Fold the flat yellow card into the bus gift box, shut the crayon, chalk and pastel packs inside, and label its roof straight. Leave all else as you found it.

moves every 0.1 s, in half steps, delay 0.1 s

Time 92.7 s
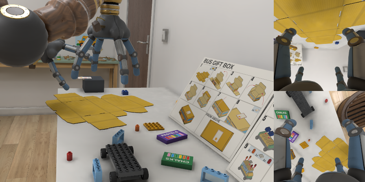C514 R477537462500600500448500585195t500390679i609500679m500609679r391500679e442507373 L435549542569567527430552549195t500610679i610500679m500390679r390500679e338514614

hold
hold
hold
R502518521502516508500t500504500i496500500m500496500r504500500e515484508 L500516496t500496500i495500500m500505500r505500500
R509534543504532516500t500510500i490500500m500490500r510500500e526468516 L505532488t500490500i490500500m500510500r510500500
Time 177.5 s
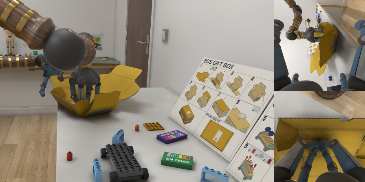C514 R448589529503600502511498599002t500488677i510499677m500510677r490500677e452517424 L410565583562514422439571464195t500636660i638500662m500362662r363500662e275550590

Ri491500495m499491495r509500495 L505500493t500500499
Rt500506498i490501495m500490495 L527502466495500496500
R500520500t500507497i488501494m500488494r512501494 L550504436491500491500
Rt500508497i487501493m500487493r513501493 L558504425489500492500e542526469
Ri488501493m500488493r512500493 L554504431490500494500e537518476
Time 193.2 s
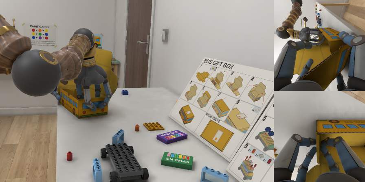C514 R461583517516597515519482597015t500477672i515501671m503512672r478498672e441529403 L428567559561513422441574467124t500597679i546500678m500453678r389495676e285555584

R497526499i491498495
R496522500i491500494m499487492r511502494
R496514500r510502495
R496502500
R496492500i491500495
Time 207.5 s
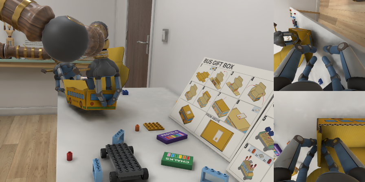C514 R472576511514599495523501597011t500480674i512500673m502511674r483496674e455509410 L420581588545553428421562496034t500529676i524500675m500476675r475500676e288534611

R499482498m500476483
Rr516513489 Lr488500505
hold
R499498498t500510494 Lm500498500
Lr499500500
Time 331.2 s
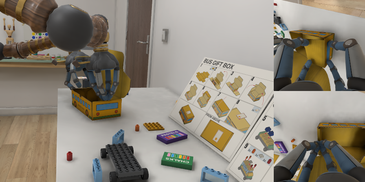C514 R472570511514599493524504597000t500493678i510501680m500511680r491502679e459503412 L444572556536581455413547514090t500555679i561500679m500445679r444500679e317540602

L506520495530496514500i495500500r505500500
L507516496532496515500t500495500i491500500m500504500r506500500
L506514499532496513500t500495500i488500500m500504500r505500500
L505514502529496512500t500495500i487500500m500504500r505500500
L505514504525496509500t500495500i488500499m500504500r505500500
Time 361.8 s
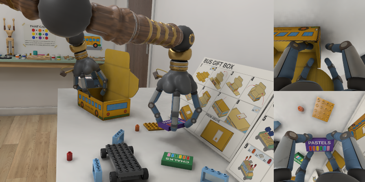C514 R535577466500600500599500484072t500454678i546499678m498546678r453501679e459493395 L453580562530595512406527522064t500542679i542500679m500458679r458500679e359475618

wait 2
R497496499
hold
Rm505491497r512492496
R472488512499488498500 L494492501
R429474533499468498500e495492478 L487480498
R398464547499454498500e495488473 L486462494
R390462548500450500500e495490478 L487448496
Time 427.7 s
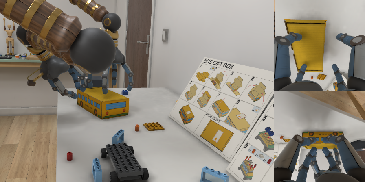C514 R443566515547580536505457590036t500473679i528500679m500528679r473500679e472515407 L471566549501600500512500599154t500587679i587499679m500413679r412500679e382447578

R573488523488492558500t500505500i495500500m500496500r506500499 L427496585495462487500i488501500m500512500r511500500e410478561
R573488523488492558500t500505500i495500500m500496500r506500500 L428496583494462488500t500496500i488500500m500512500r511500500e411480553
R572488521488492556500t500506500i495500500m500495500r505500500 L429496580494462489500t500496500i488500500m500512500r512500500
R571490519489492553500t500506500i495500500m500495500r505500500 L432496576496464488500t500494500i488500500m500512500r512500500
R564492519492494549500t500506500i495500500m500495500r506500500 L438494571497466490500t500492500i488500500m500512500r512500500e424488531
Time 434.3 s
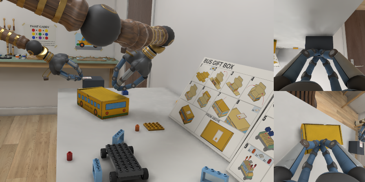C514 R483561528437577511517500598005t500488679i513501681m501513680r488502681e474500430 L423572624580556523442559557002t500508678i510498679m498487677r486499676e271491597

Rt500500498i495501496m500495496r504502496 L497452495
Rt500503496i490501493m500491493r509502493 L499452498t500496498i492502496m502504498r503501499
Rt500505496i490502493m500490493r510502493 L501466497r503501498
Rt500500499i497502498m500496498r503502498 L501484497
Rt500499500i497501498m500497498
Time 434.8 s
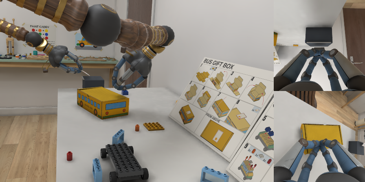C514 R483561528437577511517500599003t500489676i511500678m501512678r489502678e474500430 L422562625580556524442559557002t500509678i510498679m498487677r486499676e270482599

Li491502495
Rr503501498
Rt500501500
Rt500508496i486501492m500486492r514501492
Rt500509495i485501490m500484490r515501490
Rt500502499i494501497m500494497r505501497
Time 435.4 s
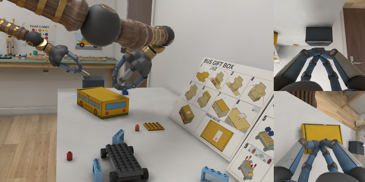C514 R483561528437577511517500598002t500489676i511500678m501511678r490502677e474500430 L422561624580556523442559557002t500509678i510498679m498487677r486499676e270482599

Rt500499501i498501499m500498499r501501500
Lm502503498r504500498
Rr502501499
Lr503501498
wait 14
Lm502503499
Lr504500498
hold
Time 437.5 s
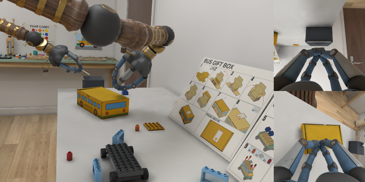C514 R483561528437577511517500598005t500488677i512500678m501512678r488502678e474500430 L422561624580556523442559557003t500509678i510498679m498487677r486499676e270482599

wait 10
Lm502502499
hold
Rr503502498
L503496492
R501498497 L520494451500496500500
R502498499r503501499 L542492404499490503500
R502498499 L552492378499488503500t500495497i490502494m502503498r506501497
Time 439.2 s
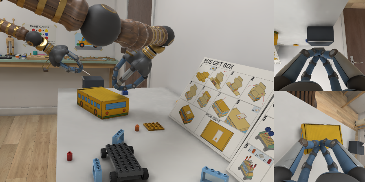C514 R483561528437577511517500598005t500488677i512500678m501513678r488502678e474500430 L424561620579556524442559556003t500509678i510498679m498487677r486499676e270485598

L554490375499488503500t500494496i489502493m502504497r507501496
L555490376499488503500t500493496i488502493m502506497r508501496
L553490377499486503500e590584482
L553492377501486502500e603576480
L553492377501488502500e611570476
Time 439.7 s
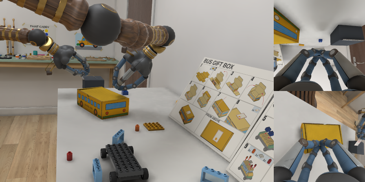C514 R484561528437577511517500598005t500488677i512500678m501513678r489502679e473500431 L439559587574559532434558548002t500509678i510498678m498487677r487499676e287510594

L553492377498488501500e621566468
L552490378498488501500e628560460
L549492382501488502500e630552455
L549492386501488502500t500494497m502504498r506500496e628544447
R498498496 L547492392499488503500e622536441
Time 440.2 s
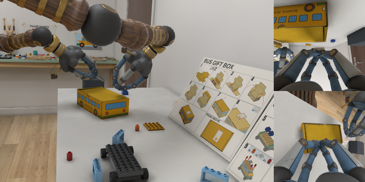C514 R484561528437577511517500599005t500488677i512500678m501513678r489502679e473500431 L453557555569560540428557539002t500509678i510498679m498487677r487499676e319527584

L545492395499490503500t500495497i490502495m502503499e617528439
L533494420500492500500t500496497i491502495m502502499r504500497e589518449
L516496458r504500498
L504498487
Lt500496498m502503498r502501499
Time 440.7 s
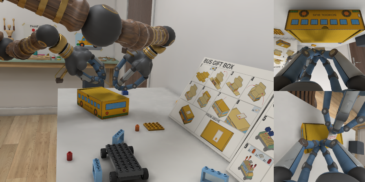C514 R484561527437577511517500599005t500488677i512500678m501513678r489502679e473500430 L463556532564562546423556532003t500509678i510498679m499487677r487499675e345534571

hold
hold
Lr503501499
hold
hold
R496498500 L496498502m501502499
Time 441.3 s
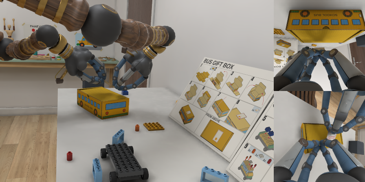C514 R484561528437577511517500598005t500488677i512500678m501513678r489502679e473500430 L463556531565562545424556533003t500509678i510498679m499487677r486499676e345534570

hold
R497498499 Lr503500498
Lm502502499
hold
Lm502503498r502501499
hold
Lm502502499r503501498
hold
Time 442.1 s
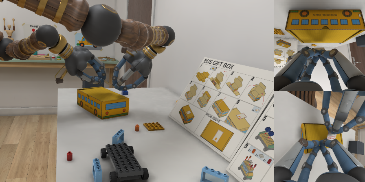C514 R484561528437577511517500598005t500488677i512500678m501513678r489502679e473500430 L463556532565562545424556533003t500509678i510498679m498486677r486499676e344534571

hold
hold
hold
hold
hold
hold
hold
hold
hold
hold
hold
hold
hold
hold
hold
hold
hold
Lr504500498
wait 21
Rm499497498
hold
hold
hold
Lr505501497
hold
hold
hold
hold
hold
Ri496501498
hold
hold
hold
hold
hold
hold
hold
hold
hold
L499522498500498500500
R495498503i496502498 L499546498r505500497
R483502516 L496546497
R469508532 L494534497e490506498
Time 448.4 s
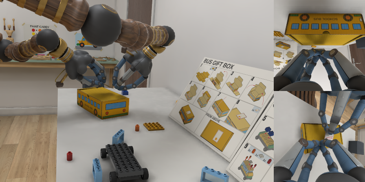C514 R483561528437577511517500598005t500488677i512501678m501513678r489502679e473500431 L463561532564562546423556532003t500509678i510498679m498486677r487499675e343536569

R463510537500498500500 L492526497
R466508534 L492520497
R477504521 L495510496
R490500507 L498502496
hold
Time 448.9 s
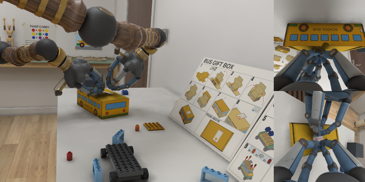C514 R476564537437577510516500599005t500488677i512501678m501513678r488502679e470501437 L462568531564561546424556532003t500509678i510498679m498486677r487499675e341538568

hold
hold
hold
Rm500496498
Rr504502498
hold
hold
hold
Ri496501498r503501498
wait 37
R489502508
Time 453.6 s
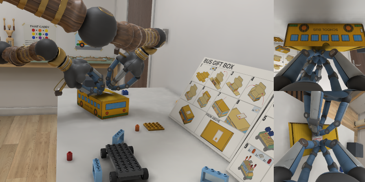C514 R476564537437577511516500599005t500488677i512501678m501513678r489503678e470501437 L462568531564562546424556532003t500509678i510498679m498486677r487499675e341538568

R481508515
R482514509
R491518500e496500509
R495520496
R497518495
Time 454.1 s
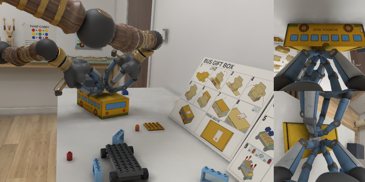C514 R473567539437577511516500599005t500488677i512501678m501513678r489503678e469502439 L462568531564562546424556532003t500509678i510498679m498486677r487499675e341538568

R498516496
R496516497m500497498
R495514498r499500500
R495512498
Rt500508495i485500491m498484490r509500494
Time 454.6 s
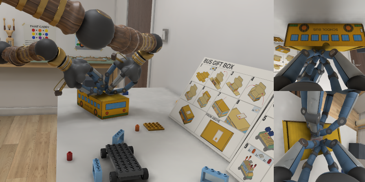C514 R473570539437577511517500599007t500488677i512501679m503515679r494502676e469503439 L462568531564562546424556532003t500509678i510498679m498486677r487499675e341538568

Rt500517490i473500482m498472482r520499486
Rt500521487i468500477m498467477r525499481
Rt500520488i469500478m497468478r524499482
Rm497468478r524499482
Rr525498482
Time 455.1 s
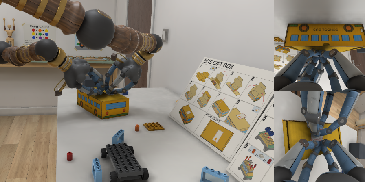C514 R474570539438577511517500599003t500490677i510500678m504513678r496502675e469503439 L462568531564562546424556532003t500509678i510498679m498486677r487499675e341538568

Rt500514492i476500485m497475485r518499489
Rt500508495i485500491m498484491r509499494
Rt500501499i494499497m498493497r501500500
Rt500499500i496499498m498495498r498500501
Rr498501501
Rt500505498i490500495m498489494r504500498
Rt500514492i478500486m498477485r516500489
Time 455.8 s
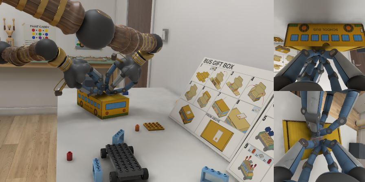C514 R474570539437577511517500599007t500488678i511500679m503515680r495502676e469503439 L462568531564562546424556532003t500509678i510498679m499486677r487499675e341538568

Rt500521487i468500477m498466476r526500480 Lt500497498i493502496r503501498
Rt500521486r526499480 Lt500499500i498500499m501501500r501500500
Rt500521487i468500477m497467477 Lt500501500i501500500m500499500r499500500
L497496499t500502500m500498500r499500500
Lt500507500i507500500m500495500r494500501
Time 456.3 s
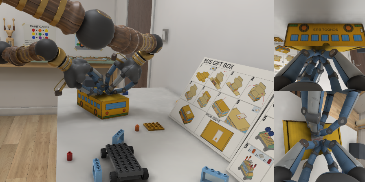C514 R473570539437577511516500599003t500489677i510500678m504513679r496502675e469503439 L462568531564562546424556532004t500509678i511498679m499486678r486499676e341538568

Rm496467477r526498481 L497496499t500510500i511501500m501490501r488501502
Rt500521487m496466477 L496494497t500511500m501492501
Rt500518489i472501480m497470480r523498484 Lt500509501m501496501r494501502
Rt500512493i480501487m497479487r515498490 L494494497t500506502r499500502
Rt500505496i489501493m498488493r506499496 L494496497r502500501
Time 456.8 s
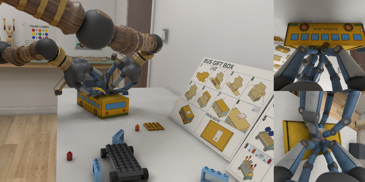C514 R473570539437577511517500599003t500490678i510500679m504513679r496502676e468503439 L462568531564562546424556532024t500521678i521500678m499477678r475500678e341538568

Rt500500499i496501498m498495497r499499500 L494496497t500501500
Rt500500499i496502498m498495497 L491498496t500496498i496500498m500503499r502500498
Rt500504497i491502494m498490494r503500497 L490498494t500499499i500501500m500500501r501500500
Rt500513492i479502486m498478485r515500489 L489496492t500499500
Rm498478486r514500490 L487496493i502500501
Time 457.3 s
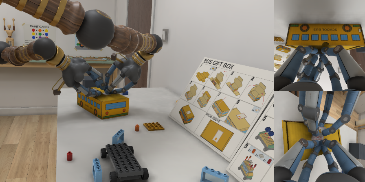C514 R473570539437577511517500599007t500487678i511500679m504514680r495502676e468503440 L461567530564561545424556532023t500522679i520500678m500479678r477500678e340538568

Rt500509495i485501491m497484491r508499495 L486498491
Rt500505498i491501495m497490495r503499499 L486498491
Rt500505499i492501496m497491496r502499500 L486498490
L482498487
Ri491501496m496489495r503498499 L481496485
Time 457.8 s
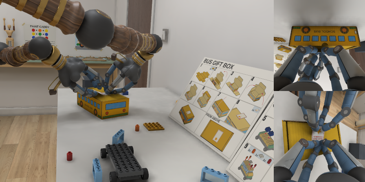C514 R473570539437577511516500599006t500488678i511500679m504514680r496502676e468503440 L457567527564561546424556532025t500522679i522500679m500477679r477500679e339539568

L481496485
L486496491
Rt500506498i490500495r504497498
hold
Rm496488494 L499500498
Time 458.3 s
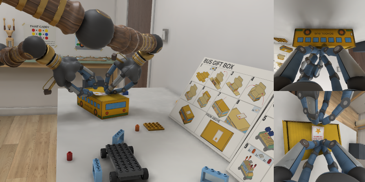C514 R473570539437577511516500599006t500489679i511500680m504515680r495503677e468503440 L454566525564562546424556532025t500522679i522500679m500477679r477500679e338540567

Rt500505497
hold
L497498504e499492507
L483500524499500503500e480486522
L469500545
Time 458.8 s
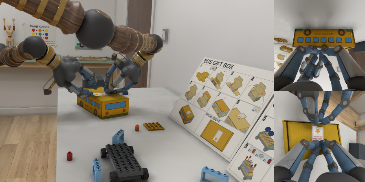C514 R473570539436577511516500599006t500489679i511500680m503515680r495503677e468503440 L453566525564562546424556532025t500522679i522500679m500477679r477500679e338539568

L465500554497500504500
L469500552
L486500541499500503500
L501502533497500504500
L515502524
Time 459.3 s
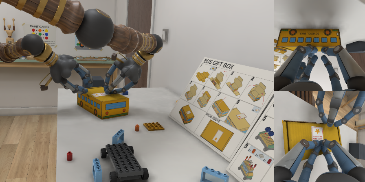C514 R473570539437577511517500599006t500489679i511500680m503515680r495503677e468503440 L446566538563564545422554532025t500522679i522500679m500477679r477500679e326536575

L523502517
L520500508e518492504
L513500500
L509500495
L507498492498500501500
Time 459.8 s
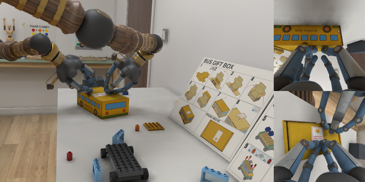C514 R473570539437577510516500599006t500489679i511500680m503514680r495503677e468503440 L451567542562565544422554531025t500522679i522500679m500477679r477500679e328534577

L504498491
L504500491
hold
hold
hold
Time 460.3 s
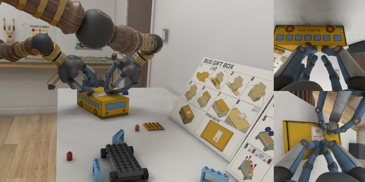C514 R473570539437577510516500599006t500489679i511500680m503514680r495503677e468503440 L453567540561566543421554530025t500522679i522500679m500477679r477500679e330535575

L504494495506500503500
L511490490511500508500
L512494485511500508500
L513498482510500506500
L510502486506500503500
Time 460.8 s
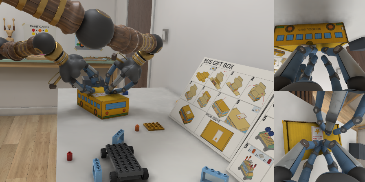C514 R473570539437577510516500599006t500489679i511500680m503514680r495503677e468503440 L454566539559566547419548534025t500522679i522500679m500477679r477500679e336533574

L504508491
L500508496
L499506498
L501506497
L503504496
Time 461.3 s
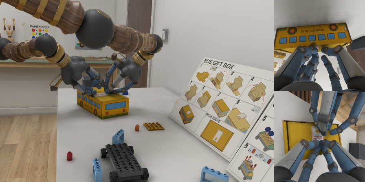C514 R473570539437577511516500599006t500489679i511500680m503514680r495503677e468503440 L456567537558565549418546535025t500522679i520499678m500477679r477500679e340534573

L502502495i504502501
L502502495i505502502
L503502492i506502502
Rr504498497 L503500492i507501503
Rt500505497m497489494 L500498496i508501503
